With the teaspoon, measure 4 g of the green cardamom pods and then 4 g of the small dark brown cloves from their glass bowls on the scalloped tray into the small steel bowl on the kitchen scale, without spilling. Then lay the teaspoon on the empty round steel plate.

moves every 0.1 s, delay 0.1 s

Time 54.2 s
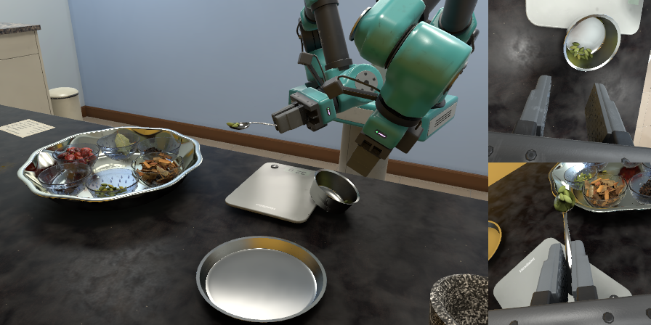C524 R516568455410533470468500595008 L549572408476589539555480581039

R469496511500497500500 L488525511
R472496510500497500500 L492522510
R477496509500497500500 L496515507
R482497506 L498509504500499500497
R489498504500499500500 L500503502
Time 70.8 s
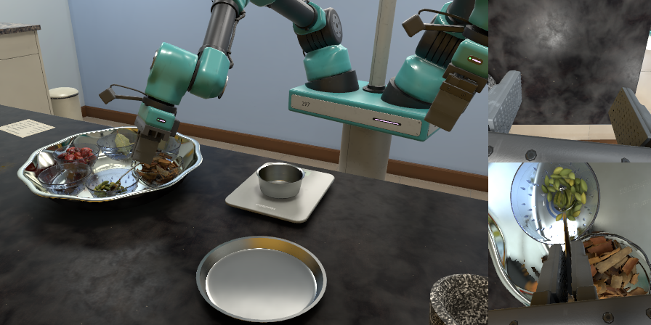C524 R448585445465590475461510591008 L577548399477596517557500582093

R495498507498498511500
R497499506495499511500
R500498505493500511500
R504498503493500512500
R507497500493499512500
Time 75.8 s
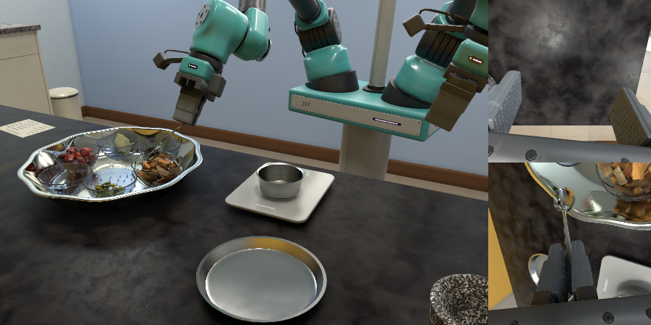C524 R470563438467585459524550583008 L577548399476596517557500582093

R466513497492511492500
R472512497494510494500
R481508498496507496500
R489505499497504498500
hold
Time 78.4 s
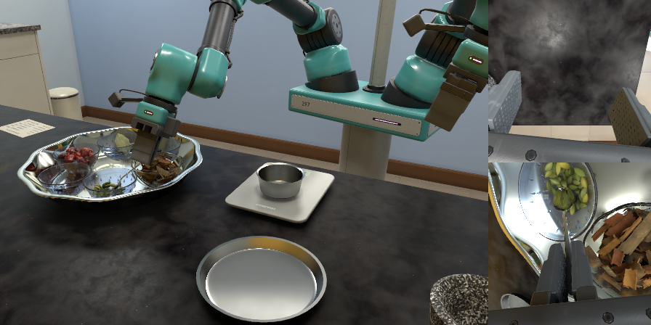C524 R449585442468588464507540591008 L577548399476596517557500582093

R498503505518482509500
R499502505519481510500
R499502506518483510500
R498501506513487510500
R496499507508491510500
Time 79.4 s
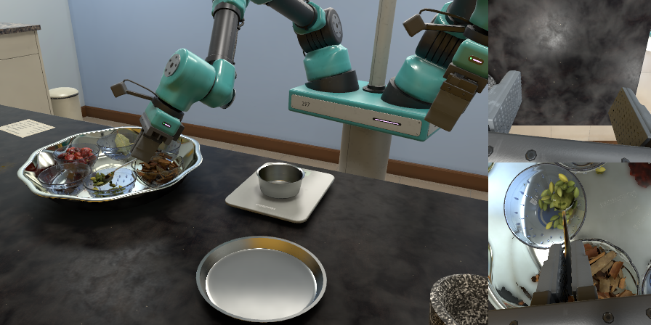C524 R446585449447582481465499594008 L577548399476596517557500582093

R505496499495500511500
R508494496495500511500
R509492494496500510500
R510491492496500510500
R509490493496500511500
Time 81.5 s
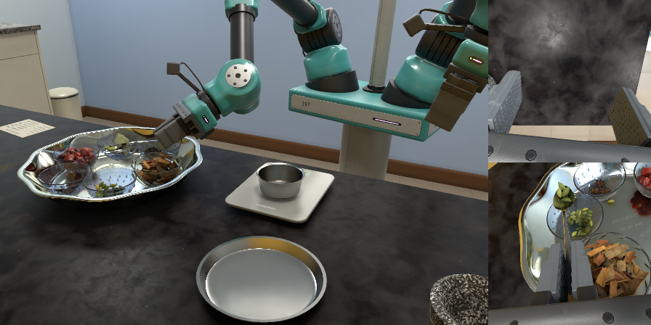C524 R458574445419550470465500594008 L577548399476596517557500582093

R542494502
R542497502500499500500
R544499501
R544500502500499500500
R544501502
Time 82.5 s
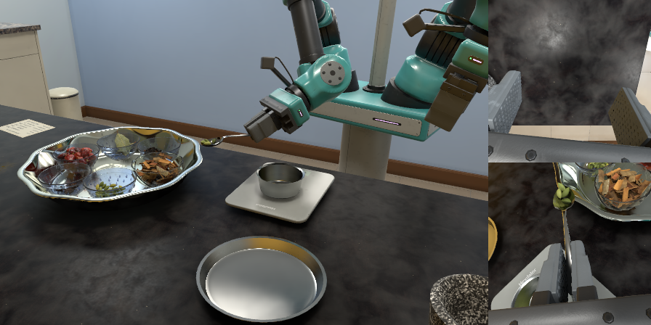C524 R507572447419549466461500592008 L577548399476596517557500582093

R544507501
R543507501
R542508501
R541508501
R535507501
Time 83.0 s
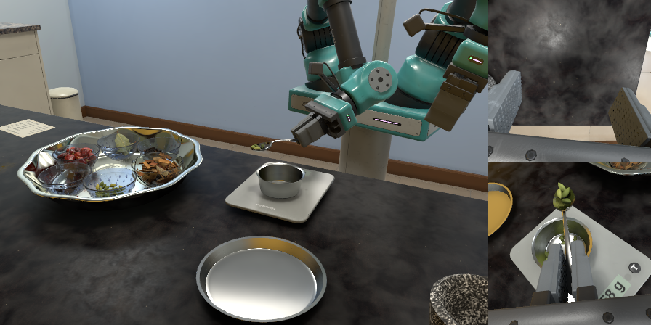C524 R530575448419549466461500592008 L577548399476596517557500582093

R529505501500499499500
R518504500
R509502500500500500500
R503501500
hold
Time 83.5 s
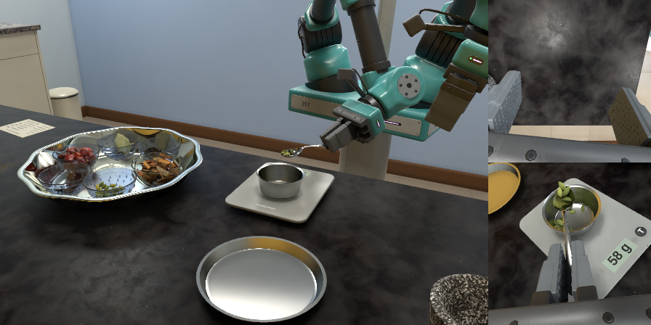C524 R543578448420549466461500592008 L577548399476596517557500582093

hold
R500500500501500498500
R500500500502500495500
R499500499505500489500
R497500499508500484500
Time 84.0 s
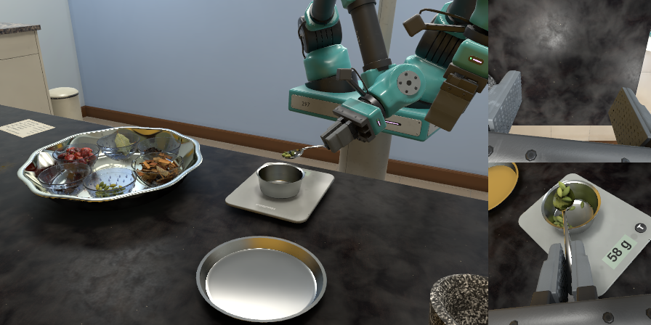C524 R543578448422552467461500592008 L577548399476596517557500582093

R495498498509500479500
R493495497510500477500
R491492496511500476500
R490489496510500476500
R488488495510500477500
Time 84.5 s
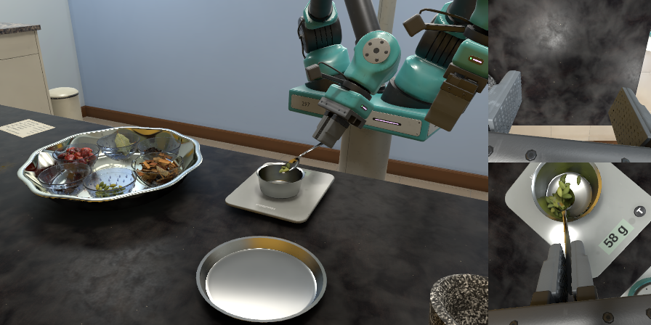C524 R540576446451585480461499592008 L577548399476596517557500582093

R487489495510500478500
R486490494511500477500
R485490494511500477500
R485492494510500478500
R484492493510500478500
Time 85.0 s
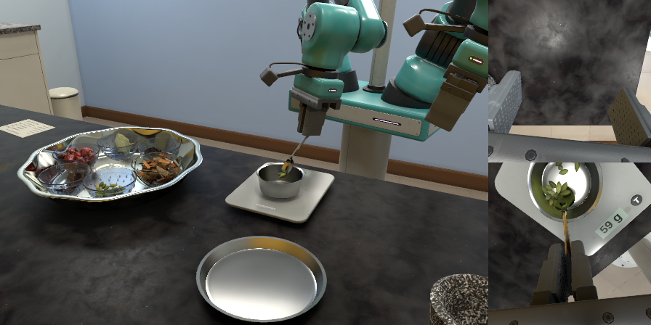C524 R532569443492600497460499592008 L577548399476596517557500582093

R484494493510500478500
R485496494508500480500
R489498496506500486500
R494499498504500492500
R499498500501500499500
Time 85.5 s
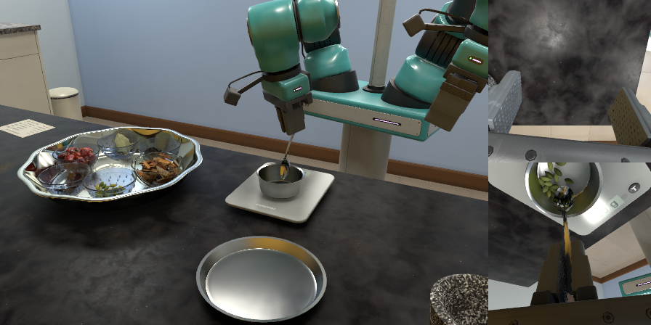C524 R525567440526596512460499592008 L577548399476596517557500582093

R504496502498500505500
R511492505494500514500
R516490508491500521500
R517488511489500525500
R513491513488501525500
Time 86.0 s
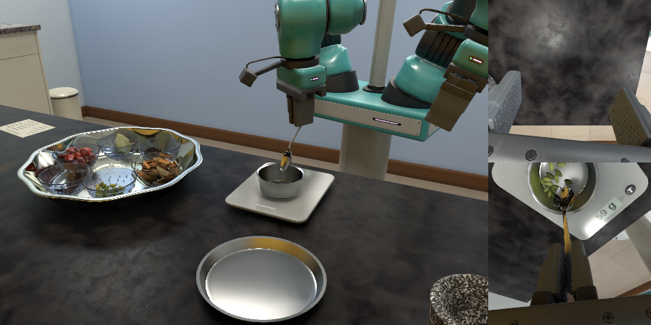C524 R530563442503600503460499592008 L577548399476596517557500582093

R499494516490503519500
R482496520492505512500
R463498524494507504500
R453499527495507499500
R448500528496508497500
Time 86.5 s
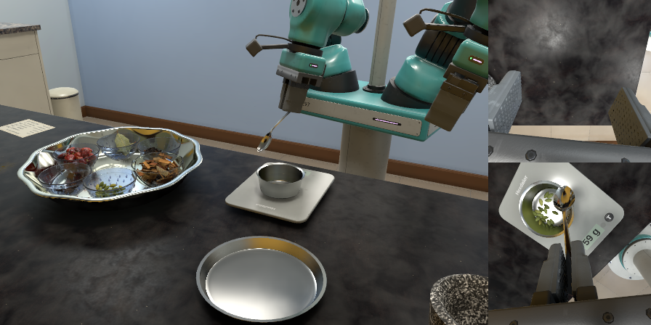C524 R521561453479597488468504595008 L577548399476596517557500582093

R449499528496509497500
R447500529496509497500
R448500529496508497500
R448500528495509497500 L500500500
R451501527495510497500
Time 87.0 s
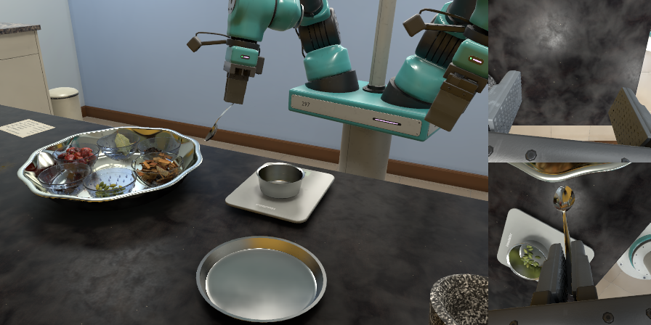C524 R493561469483597483484514598008 L577548399476596517557500582093

R456505523494512496500
R461509519493514495500
R468512515492516495500
R475513511492516495500
R483510507494512496500
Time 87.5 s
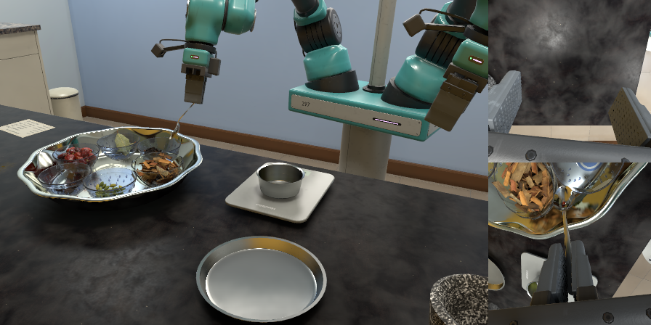C524 R472565480485596475512527596008 L577548399476596517557500582093

R491507504497507497500
R496503502498503499500
hold
hold
hold
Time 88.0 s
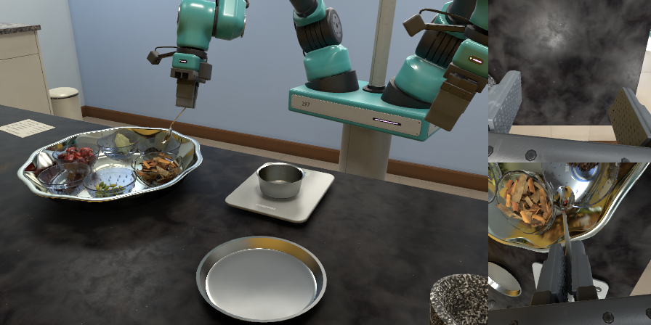C524 R468568481486595471521531593008 L577548399476596517557500582093

R500504500
R500509500
R500517500
R500523500500500502500
R500525502499500503500
R500520503498500504500
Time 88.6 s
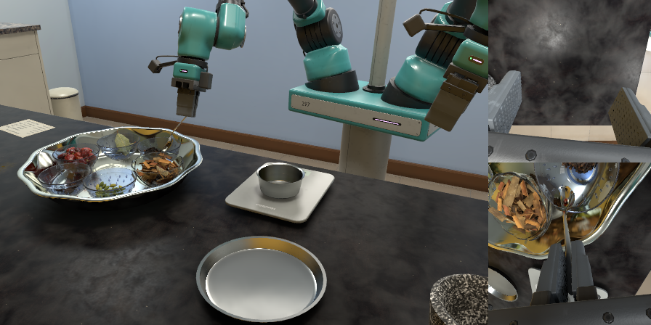C524 R468573481486595472521531593008 L577548399476596517557500582093

R499516505498500505500
R499512506498500506500
R500510506498499507500
R498509508497499508500
R496508509498499508500
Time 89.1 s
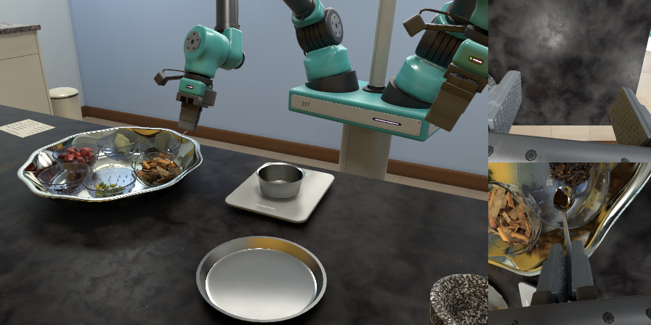C524 R468582484477592469518535592008 L577548399476596517557500582093

R495506510501497507500
R494504508506493506500
R494503507512488506500
R496502506517484506500
R498501506520482507500
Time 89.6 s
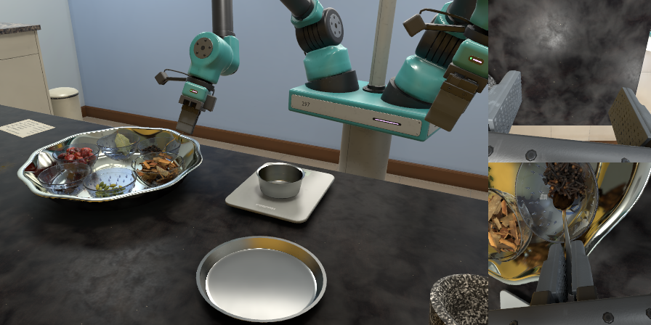C524 R465585488466590471502531595008 L577548399476596517557500582093

R498501506519483509500
R497501506514487510500
R496500508509491510500
R497499508503495510500
R498498506499499510500
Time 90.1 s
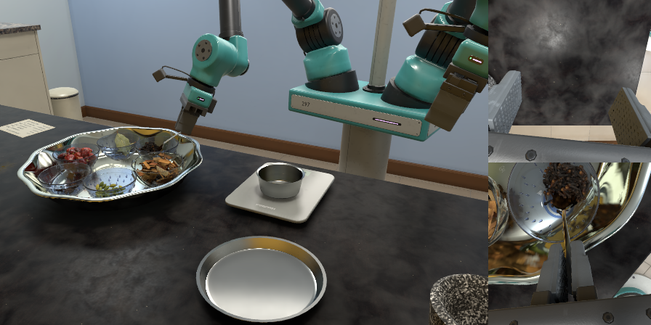C524 R464586492457590487473501596008 L577548399476596517558500582093

R500498503497500510500
R503498501497500511500
R507498499496500512500
R509497496496500514500
R509498495495500516500
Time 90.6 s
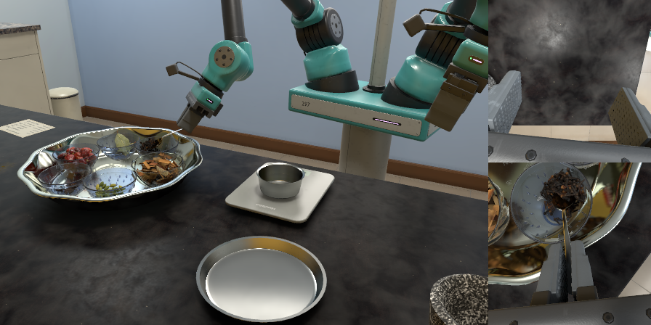C524 R465585494440578483472499596008 L577548399476596517557500582093

R509497495495500517500
R508493495495500515500
R506489495496500512500
R505484496497500509500
R504483496498500506500
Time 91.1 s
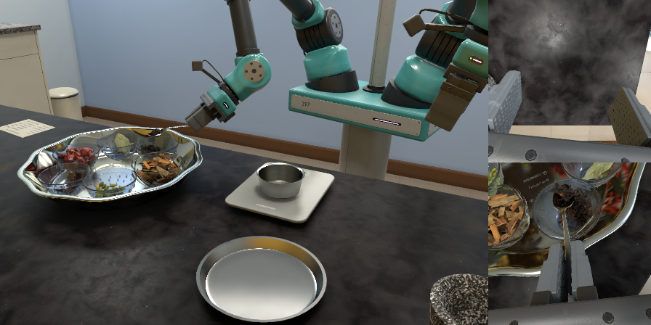C524 R469582491422559478472500596008 L577548399476596517557500582093

R502486496
R501492498500500501500
R500496499
R500499500
hold
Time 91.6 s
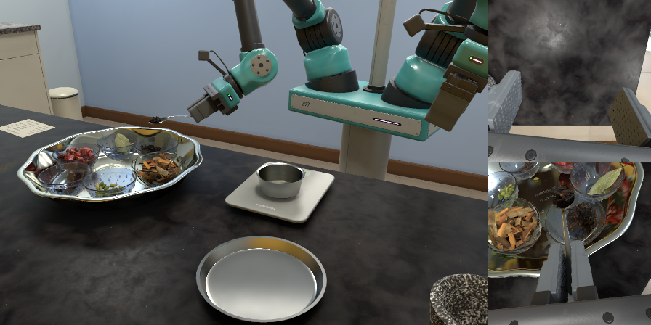C524 R470575490418552476472500596008 L577548399476596517557500582093

hold
hold
hold
R502500499
R506500497
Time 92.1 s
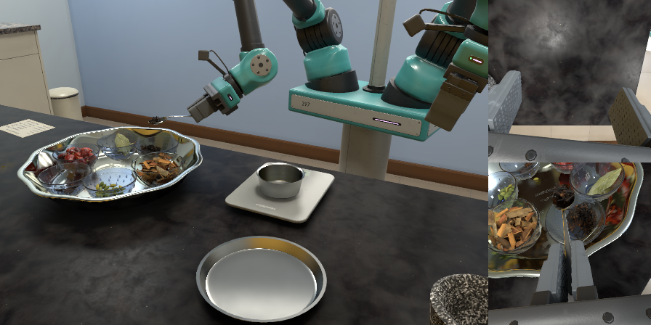C524 R470575490418552476472500596008 L577548399476596517557500582093

R514500492500499501500
R521499488
R530499483500498501500
R535499481
R538500479500498500500
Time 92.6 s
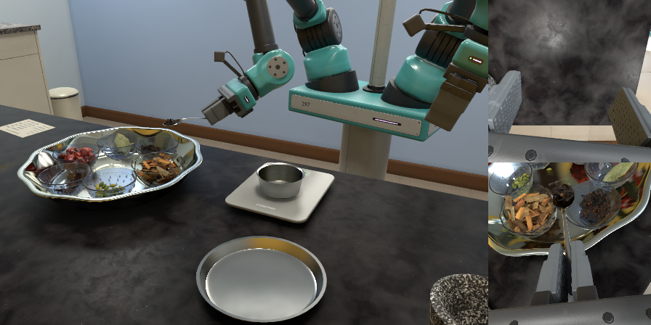C524 R481575483418551474470499595008 L577548399476596517557500582093

R541501478499497500500
R540501478499497500500
R540502478500497500500
R540501478500496500500
R541501477
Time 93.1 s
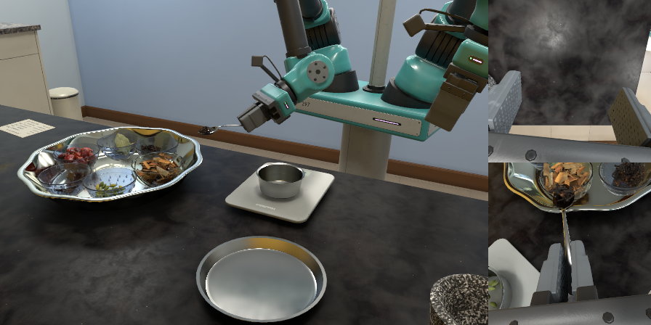C524 R503576472419551470465500594008 L577548399476596517557500582093

R541501478500498500500
R541502477500498500500
R541502477500498500500
R540502477
R539502477
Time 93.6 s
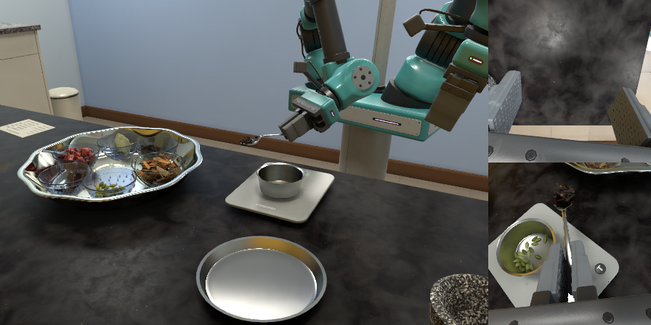C524 R525576459421551467462500592008 L577548399476596517557500582093

R538503477
R533502481
R526501485500499500500
R516501490
R508501495
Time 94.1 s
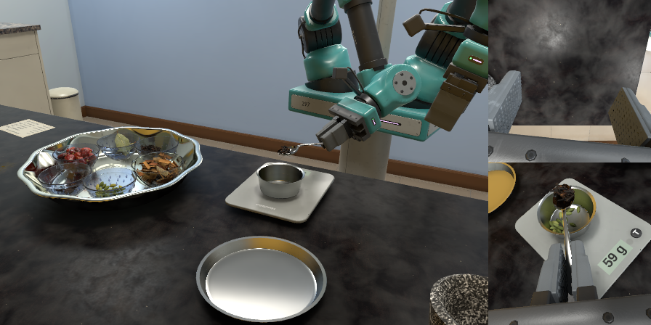C524 R542577449421551467461500592008 L577548399476596517557500582093

R503500498
hold
hold
hold
hold
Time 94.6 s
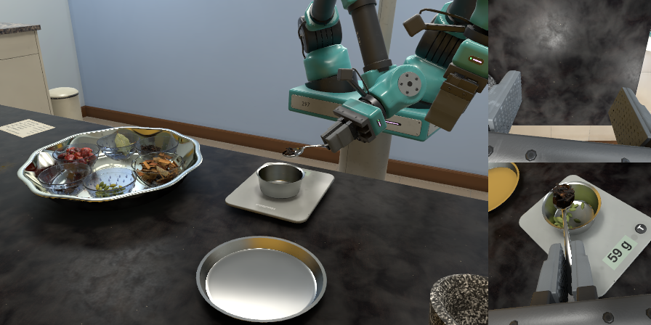C524 R544578448421551466461500592008 L577548399476596517557500582093

R500500500501500498500
R500500500502500495500
R499500499505500489500
R497501499507500484500
R495498499509501480500
R493495498510501478500
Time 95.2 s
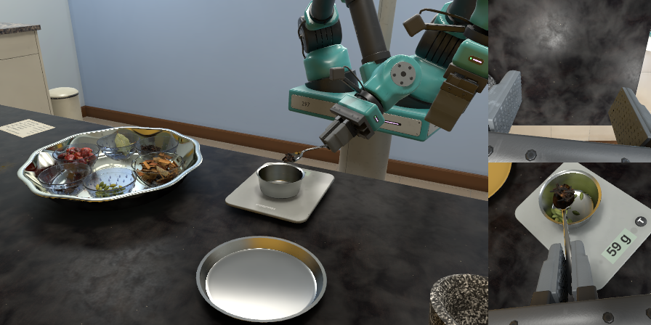C524 R543578448430565470461500592008 L577548399476596517557500582093

R491492496511500476500
R489490495511500476500
R488488495510500477500
R488489495510500478500
R486490494510500477500
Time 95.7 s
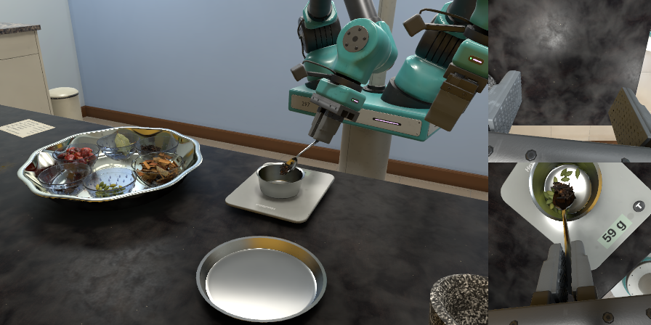C524 R538574446461591485461499592008 L577548399476596517557500582093

R485490494511500477500
R484491494511500477500
R485492493510500477500
R485494494509500478500
R485496494508500481500
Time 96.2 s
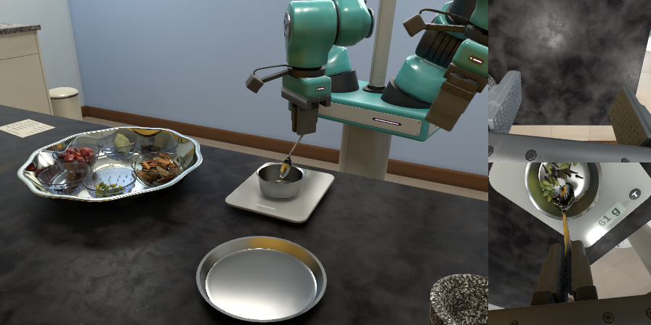C524 R530569442503600503461499592008 L577548399476596517557500582093

R489498495506500486500
R493499497504500492500
R499498500501500499500
R504496502498500505500
R511492505494500514500
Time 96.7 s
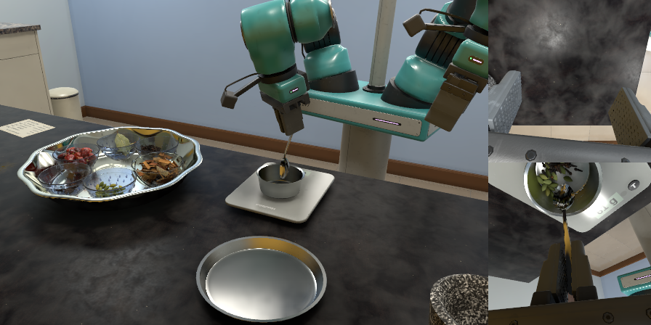C524 R525567440528595513460499592008 L577548399476596517557500582093

R516489509491500522500
R517489511489500525500
R513491513488501525500
R497494517489503519500
R479496521492505511500
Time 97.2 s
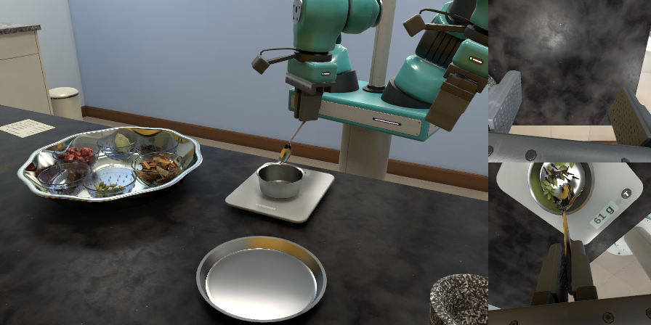C524 R532562445491600497462499592008 L577548399476596517558500582093

R462498525494507504500
R452499527495509500500
R448500528496509498500
R447499529496509497500
R448499529496509497500
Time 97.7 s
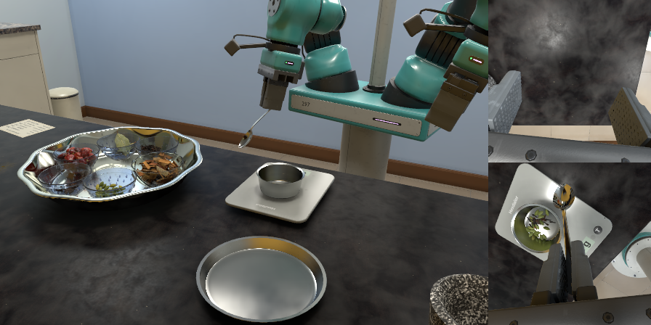C524 R512561458481597488474507596008 L577548399476596517557500582093

R447499529496510497500
R447500528496510498500
R449501526496510498500
R454505524494513496500
R461508519492515495500
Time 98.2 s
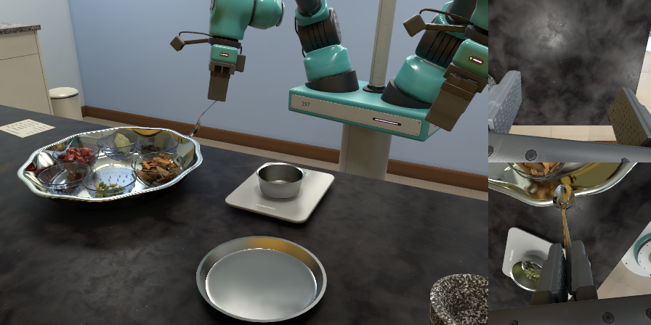C524 R484561474484597483493516598008 L577548399476596517557500582093

R468512514492517495500
R474514510492517495500
R482511507494513496500
R490507504496508498500
hold
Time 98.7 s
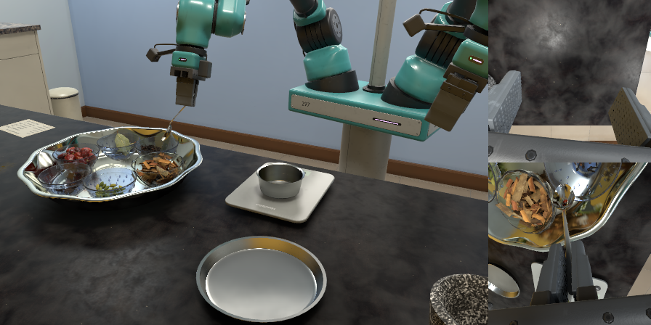C524 R467567481487596474523528593008 L577548399476596517557500582093

hold
R500500500500500500500
R500500500
hold
R500503500501498500500
R500508501501496499500
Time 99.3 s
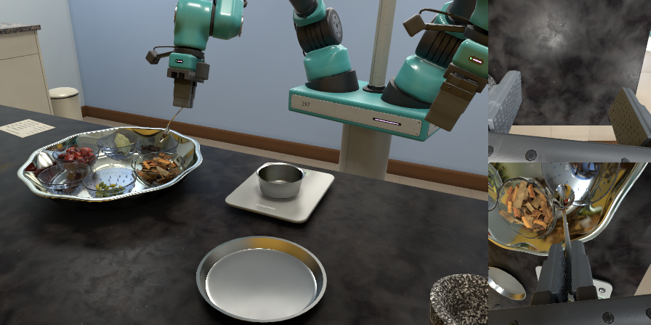C524 R466568482486595473526530592008 L577548399476596517557500582093

R501515503502494499500
R501521505503491500500
R502523505502493502500
R502521504500497505500
R502517504499499507500
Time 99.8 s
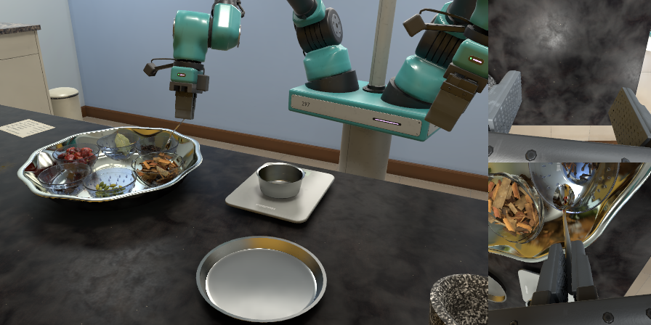C524 R467576483489596475515527595008 L577548399476596517557500582093

R501514504498499508500
R499512506497500508500
R498510507497500508500
R496508508498499507500
R494506509501497507500
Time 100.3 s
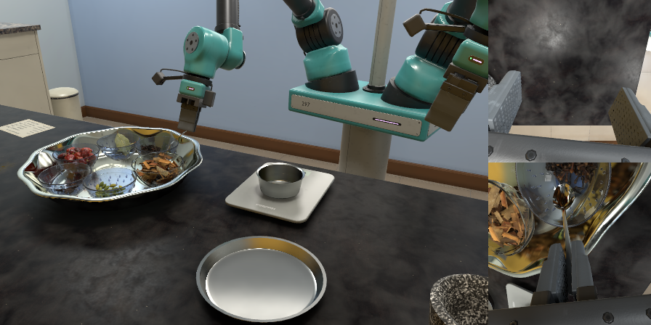C524 R467584486475593472510531594008 L577548399476596517557500582093

R493505509505494507500
R493504507511488506500
R494502507516484507500
R496501507518483508500
R497500506516486509500
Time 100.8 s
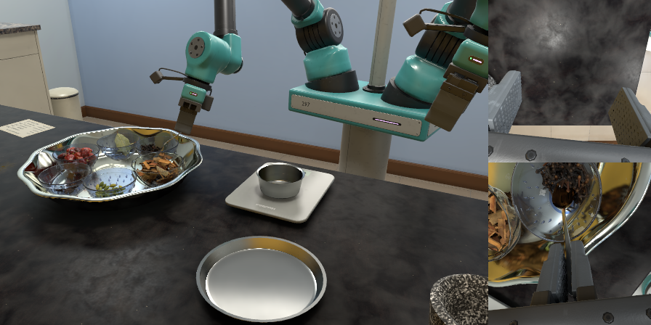C524 R464586490468592477493522597008 L577548399476596517557500582093

R497500506510491510500
R496499507504495510500
R496499507500498511500
R498499505497500511500
R502498503496500511500
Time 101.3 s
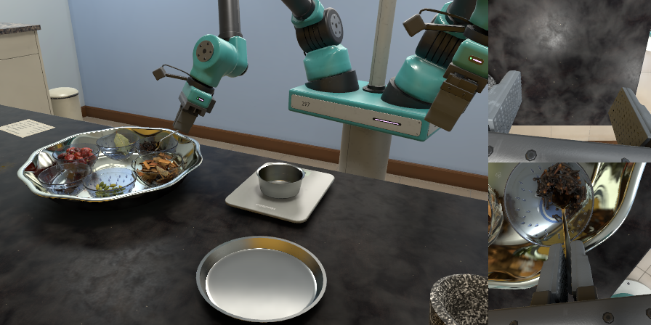C524 R462585494453587488473499596008 L577548399476596517557500582093

R505497500496500511500
R508497497497500513500
R509498496496500515500
R509498496495500516500
R508496496495500516500
